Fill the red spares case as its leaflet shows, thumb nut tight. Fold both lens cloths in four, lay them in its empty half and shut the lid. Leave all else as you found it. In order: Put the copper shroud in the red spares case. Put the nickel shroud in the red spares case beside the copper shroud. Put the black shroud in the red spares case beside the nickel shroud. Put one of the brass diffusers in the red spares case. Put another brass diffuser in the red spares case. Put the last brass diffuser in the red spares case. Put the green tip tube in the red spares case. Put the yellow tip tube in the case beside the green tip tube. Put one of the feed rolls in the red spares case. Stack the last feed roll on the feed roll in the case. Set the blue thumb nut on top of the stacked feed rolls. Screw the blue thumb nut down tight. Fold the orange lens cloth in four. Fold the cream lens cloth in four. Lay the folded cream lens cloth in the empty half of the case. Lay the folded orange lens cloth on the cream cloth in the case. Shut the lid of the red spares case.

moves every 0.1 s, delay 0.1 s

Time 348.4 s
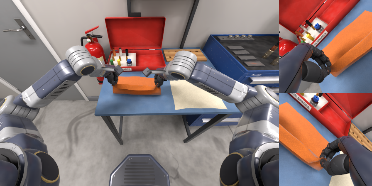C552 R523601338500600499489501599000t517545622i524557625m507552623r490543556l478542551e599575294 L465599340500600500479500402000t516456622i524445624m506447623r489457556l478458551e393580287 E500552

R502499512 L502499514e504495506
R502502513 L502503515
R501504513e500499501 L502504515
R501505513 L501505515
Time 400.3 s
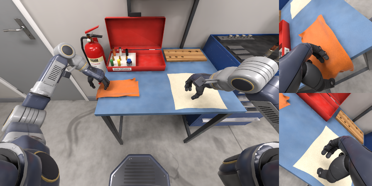C552 R559596319500600499487501599035t515522624i524572625m506572626r490540566l479539559e621579255 L438616347489599499401489495056t515488624i524418625m506417625r490460566l479461559e394590283 E500552

L494491499501499494500i500492500
L491497499501498489500m500499500
L489501499501498486500
L489501499502498486500
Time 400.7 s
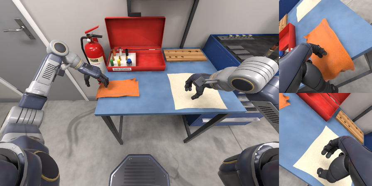C552 R559596319500600499487501599035t515522624i524572625m506572626r490540566l479539559e621579255 L436613347498600500400498493088t515505624i524402625m506402625r490460566l479461559e393591281 E500552

L489501498502498486500
L490501498501498487500
L490501498501498487500
L490501499501497486500e500508491
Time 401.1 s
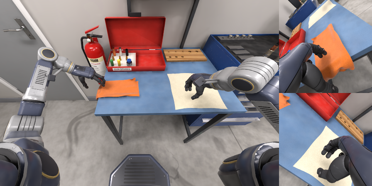C552 R559596319500600499487501599035t515522624i524572625m506572626r490540566l479539559e621579255 L432613347521598503403521490088t515505624i524402626m506402625r490460566l479461559e393597276 E500552

L489501499502497486500
L489502498502498487500
L490502498501498487500
L491502499501498486500
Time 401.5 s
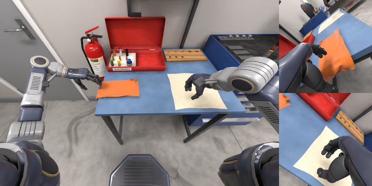C552 R559596320500600499487501599035t515522624i524572625m506572626r490540566l479539559e621579255 L428614347538592506409539488088t515505624i524402626m506402625r490460566l479461559e394600273 E500552

L493504499502498485500
L496506499503498485500
L497507499503499486500
L497507499503499486500
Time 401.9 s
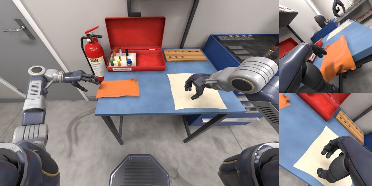C552 R559596320500600499487501599035t515522624i524572625m506572626r490540566l479539559e621579255 L426616347560580511422561486088t515505624i524402626m506402625r490460566l479461559e397606271 E500552

L498507499503499485500
L498507499503498485500
L497507500503498485500
L497508499503499485500
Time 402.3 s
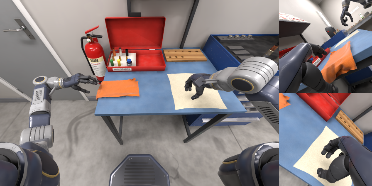C552 R559596320500600499487501599035t515522624i524572625m506572626r490540566l479539559e621579255 L425618347575564516437577488088t515505624i524402626m506402625r490460566l479461559e401609271 E500552

L498508499503499485500
L498507499503499485500
L498507499503499486500
L498507499502498487500
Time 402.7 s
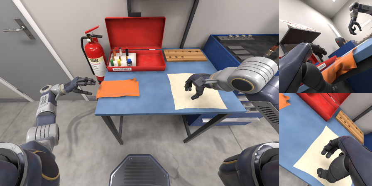C552 R559596320500600499487501599035t515522624i524572625m506572626r490540566l479539559e621579255 L424621347587546519455589491088t515505624i524402626m506402625r490460566l479461559e403610274 E500552

L499504499501499492500
L501501499501500497500
hold
hold
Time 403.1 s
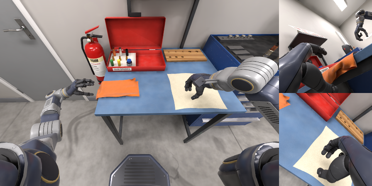C552 R559596319500600499487501599035t515522624i524572625m506572626r490540566l479539559e621579255 L424623348591534521467594492088t515505624i524402626m506402625r490460566l479461559e405609277 E500552

hold
hold
L508500503
L515500506
L519500507e505504500
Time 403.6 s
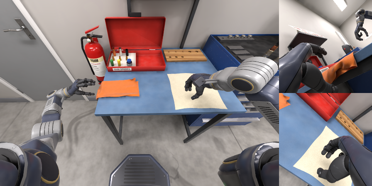C552 R559596320500600499487501599035t515522624i524572625m506572626r490540566l479539559e621579255 L427623349591534521467594492088t515505624i524402626m506402625r490460566l479461559e406609277 E500552

L519500507
L519500507
L518499506
L514499504500500500500
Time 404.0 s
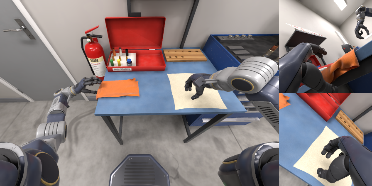C552 R559596320500600499487501599035t515522624i524572625m506572626r490540566l479539559e621579255 L435623352591534521466594492088t515505624i524402626m506402625r490460566l479461559e408611277 E500552

L509500501
L507500499
L507499498
L507499499
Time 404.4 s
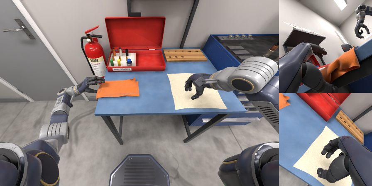C552 R559596319500600499487501599035t515522624i524572625m506572626r490540566l479539559e621579255 L439623353591535521466594492088t515505624i524402626m506402625r490460566l479461559e410613277 E500552

L507499499
hold
hold
hold
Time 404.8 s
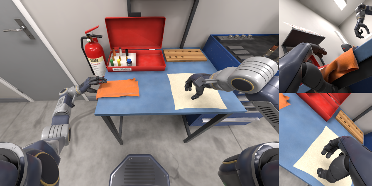C552 R559596319500600499487501599035t515522624i524572625m506572626r490540566l479539559e621579255 L441623353591534521466594492088t515505624i524402626m506402625r490460566l479461559e411615275 E500552

Lt500495500i500504500m500505500
L499499499
L498499499t500495500i500504500m500505500
Lt500495500i500504500m500505500
L499499499i500504500
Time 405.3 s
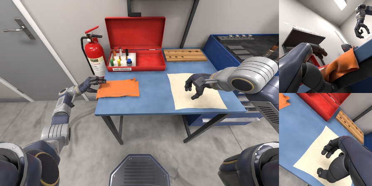C552 R559596319500600499487501599035t515522624i524572625m506572626r490540566l479539559e621579255 L440623353591534521466594492076t515499624i524407626m506408625r490460566l479461559e411614276 E500552

L498499499t500497500i500501500m500501500
Lt500489500i500504500m500505499r500500498l500499499
L499500498t500497500i500501500m500502500r499500500l500499500
L498499498t500489500i500506500m500507500r500500499l500500499
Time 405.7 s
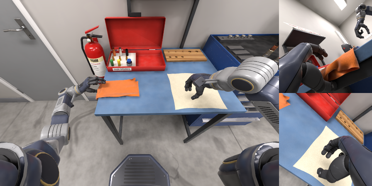C552 R559596319500600499487501599035t515522624i524572625m506572626r490540566l479539559e621579255 L440623353591534521466594492063t515490624i524411626m506413625r490460565l479461559e411614276 E500552

L496498499t500498500r500500501l500500501
L496498499
L496498499t500499500i500501500
L496498499t500488499i500505500m500505499r500500499l501500499
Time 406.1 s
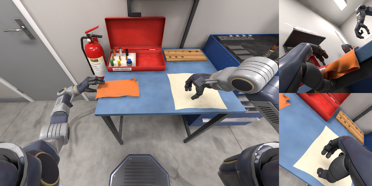C552 R559596319500600499487501599035t515522624i524572625m506572626r490540566l479539559e621579255 L438623353591534521466594492057t515488625i524415626m506417625r490460566l478461559e410613276 E500552

L496498499t501483498i499508500m500508499r500500497l501500497
L497498498t500497500i500505500m500505500r500500501l501500500
L498497498t500507501i500505500m500503501
L499497499t500497500m500501500r500500501
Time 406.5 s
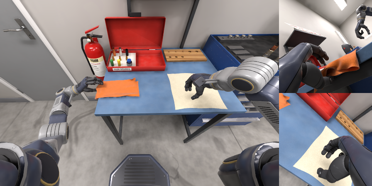C552 R559596319500600499487501599035t515522624i524572625m506572626r490540566l479539559e621579255 L437622353591534521466594492042t515480624i523422626m506424625r490460566l479461559e410613276 E500552

L499497499t500501500m500501500r500500501l500500501
L498497499
L498497499t499498500i500505499m500503500
L499497499t500496500i500506499m500504500
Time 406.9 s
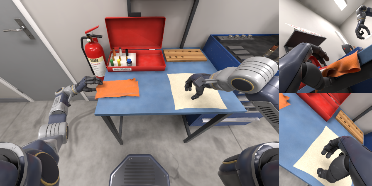C552 R559596319500600499487501599035t515522624i524572625m506572626r490540566l479539559e621579255 L436621353591534521466594492039t515480624i523426625m506425625r490460566l479461560e409612276 E500552

L499497498i500505500m500504500
L499498498t500496500i500503500m500504500
L499498499t500496500i500503500m500504500
L499497499i500503500m500504500
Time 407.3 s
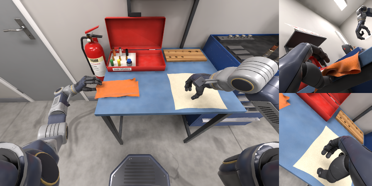C552 R559596320500600499487501599035t515522624i524572625m506572626r490540566l479539559e621579255 L436620353591534521466594492030t515475624i523431625m506430625r490460566l479461560e409613276 E500552

Lt500495499i500503500r500500499l500500499
L499498499t500499500i500501500l500501500
L499497499t500494499i500502500m500502500l500500499
Lt500502500i500499500m500499500l500500501
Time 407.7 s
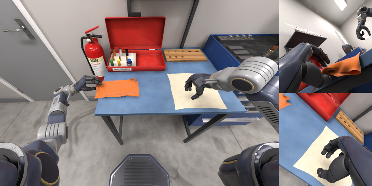C552 R559596319500600499487501599035t515522624i524572625m506572626r490540566l479539559e621579255 L435619353591534521466594492023t515472624i523434625m506433625r490460566l479461559e409612276 E500552

Lt500502500i500500501m500500501
hold
hold
hold
Li500500499
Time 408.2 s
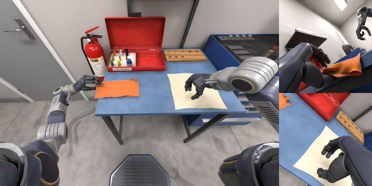C552 R559596319500600499487501599035t515522624i524572625m506572626r490540566l479539559e621579255 L435619353591534521466594492024t515473624i523434626m506433626r490460566l478461560e409612276 E500552

L501499498
hold
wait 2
L500500499t500496500i500504500m500506499
hold
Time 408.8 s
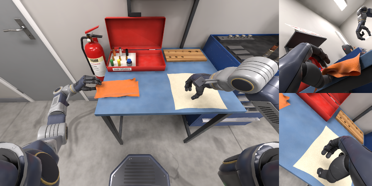C552 R559596320500600499487501599035t515522624i524572625m506572626r490540566l479539559e621579255 L435619352591534521466594492024t515473624i523434625m506433626r490460566l478461560e409613276 E500552

L500501499i500504500
Lt500497500i500504500m500505500
L500501499t500497500i500504500
L499501499i500504500m500504500
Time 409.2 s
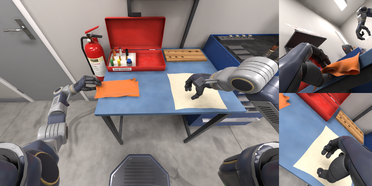C552 R559596319500600499487501599035t515522624i524572625m506572626r490540566l479539559e621579255 L435620352591534521466594492013t515468624i524439625m506441625r490460566l478461560e409613276 E500552

L499501499t500497500i500504500m500505500
L499501499t500497500i500504500
Lt500497500i500504500m500505500
Lt500497500i500505500m500505500
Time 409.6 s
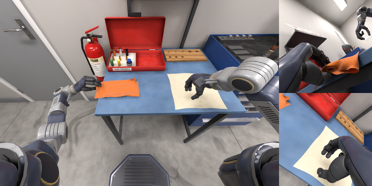C552 R559596319500600499487501599035t515522624i524572625m506572626r490540566l479539559e621579255 L435620352591534521466594492004t515465624i524444625m506446625r490460566l478461560e409612276 E500552

Lt499497500i500505500m500505500
Lt499496500i500505500m500505500
Lt500495500i500506499
Lt500494499
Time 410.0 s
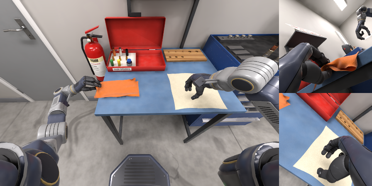C552 R559596319500600499487501599035t515522624i524572625m506572626r490540566l479539559e621579255 L435620352591534521466594492000t515464625i524448626m506450626r490460566l478461560e409612276 E500552

Lt500491497i498505498m500505497l500500499
Lt502480493i496510496m499511494r500499498l501500497
L500498498499500501500t503470487i495515494m498515491r500500497
L503493499499501505500t503467486i495516493m496516491r500500497l501499497
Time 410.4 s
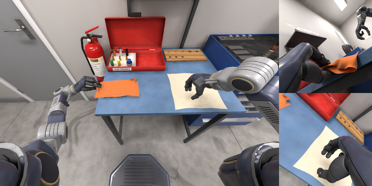C552 R559596319500600499487501599035t515522624i524572625m506572626r490540566l479539559e621579255 L435620352591534521466594492000t515464625i524449626m508451626r490460565l479461559e409612276 E500552

L505487499498501509500r500500497l501500497e493500494
L506484499498501511500r500500497e491499494
L506484499498501511500m497516490r500500497l500500498e492497496
L506484500498502511500r500500497l500500498e493495500
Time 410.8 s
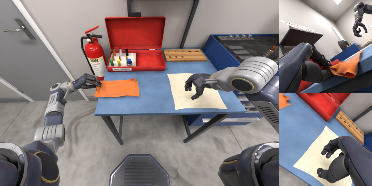C552 R559596319500600499487501599035t515522624i524572625m506572626r490540566l479539559e621579255 L436617352587545519456589490000t515462625i525453625m508451627r490460561l479461555e407612274 E500552

L507484500498502511500l500500498e493494501
L509485500498501512500r500499498l500499498
L510485500498501512500
L511486500498502512500r499499498l500499499
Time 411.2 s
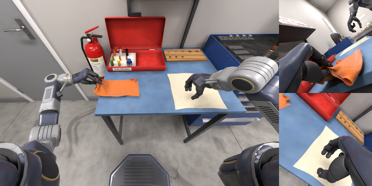C552 R559596319500600499487501599035t515522624i524572625m506572626r490540566l479539559e621579255 L439611352578561515441580489000t515461625i525453625m506451626r490460558l479460553e404610273 E500552

L512486500498502513500r499499499l500499499
L512486500498501513500
L511487500498501513500r500498499l500499499
L512487500498502513500
